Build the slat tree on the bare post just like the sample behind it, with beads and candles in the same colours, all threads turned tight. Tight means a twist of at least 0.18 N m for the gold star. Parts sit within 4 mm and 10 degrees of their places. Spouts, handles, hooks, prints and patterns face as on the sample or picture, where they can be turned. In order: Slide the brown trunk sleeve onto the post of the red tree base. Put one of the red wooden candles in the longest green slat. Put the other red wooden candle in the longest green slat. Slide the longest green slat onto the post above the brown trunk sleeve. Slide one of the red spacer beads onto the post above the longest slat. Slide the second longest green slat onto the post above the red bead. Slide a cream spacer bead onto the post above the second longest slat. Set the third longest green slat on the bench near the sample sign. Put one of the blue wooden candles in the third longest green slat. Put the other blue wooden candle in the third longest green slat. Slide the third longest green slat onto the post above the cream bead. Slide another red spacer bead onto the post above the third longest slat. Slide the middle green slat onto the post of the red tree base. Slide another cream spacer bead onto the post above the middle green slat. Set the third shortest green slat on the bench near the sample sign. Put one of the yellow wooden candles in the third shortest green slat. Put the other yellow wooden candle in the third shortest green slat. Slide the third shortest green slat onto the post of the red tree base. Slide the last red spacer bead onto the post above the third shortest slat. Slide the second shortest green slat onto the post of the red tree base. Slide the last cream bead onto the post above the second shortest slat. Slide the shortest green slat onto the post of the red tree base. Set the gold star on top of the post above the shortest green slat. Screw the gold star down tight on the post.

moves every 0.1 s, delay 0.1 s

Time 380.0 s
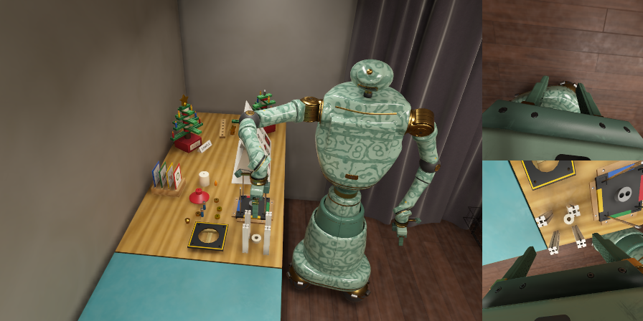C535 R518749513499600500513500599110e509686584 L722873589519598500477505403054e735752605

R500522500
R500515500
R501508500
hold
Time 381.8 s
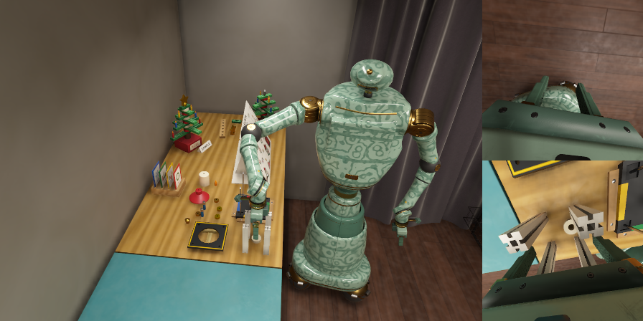C535 R518779513500600500510500600110e512700582 L722873589519598500477505403054e735752605

R500520500
R500514500
R500507501
hold
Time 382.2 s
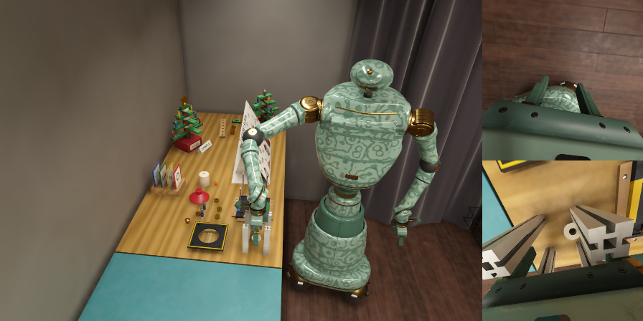C535 R518786513500600500510500600110e514704581 L722873589519598500477505403054e735752605

hold
hold
R500505500
R500511500
R500516500
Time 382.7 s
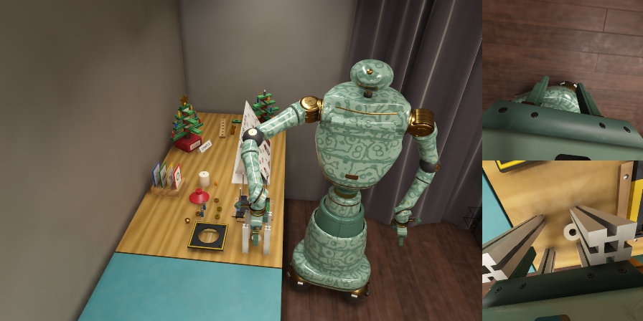C535 R518787513500600499510501600110e514705580 L722873589519598500477505403054e735752605

R501518500
R501519500
R500518500
R500515500
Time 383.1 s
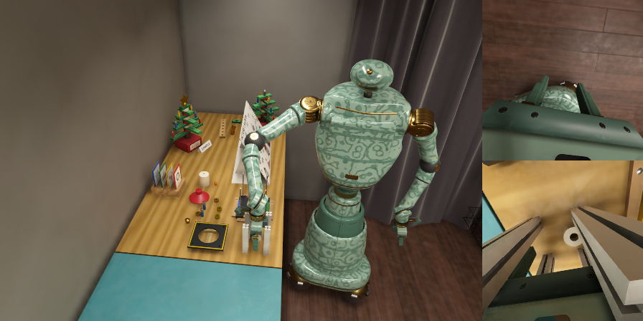C535 R518794513500600500510500600110e516708579 L722873589519598500477505403054e735752605

R500512500
R500507500
hold
hold
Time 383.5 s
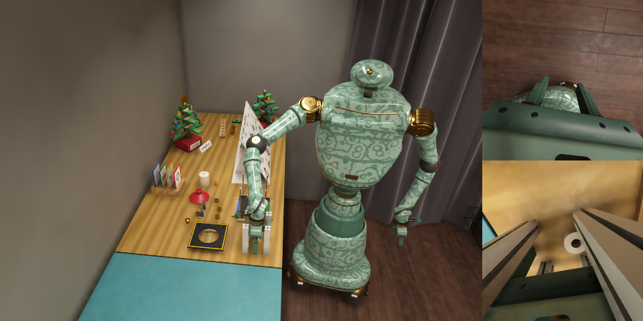C535 R518799513500600500510500600110e518711578 L722873589519598500477505403054e735752605

R500499500500501500460
R500499500500501500460
R500499500500500500460
R500499500500500500460
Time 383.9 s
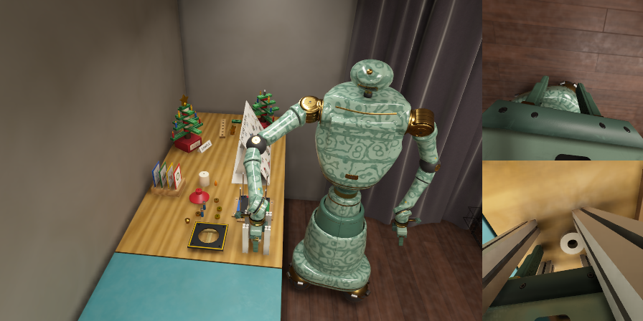C535 R518799513500600500510500599056e518711578 L722873589519598500477505403054e735752605

R500500501500500500460
R500500501500500500490
R500500501500500500490
R500500500500500500490
hold
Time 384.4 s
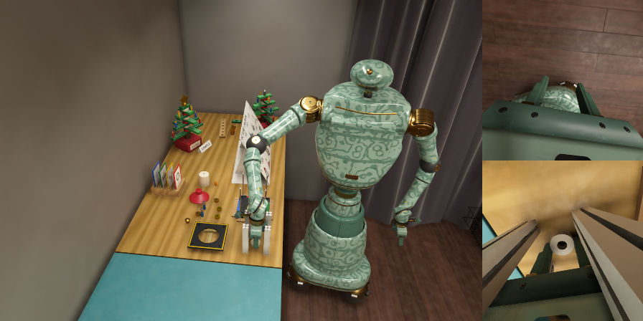C535 R518799513500600500510500599041e518711578 L722873589519598500477505403054e735752605

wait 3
R500492500
R500484500
R500476500
R500472501
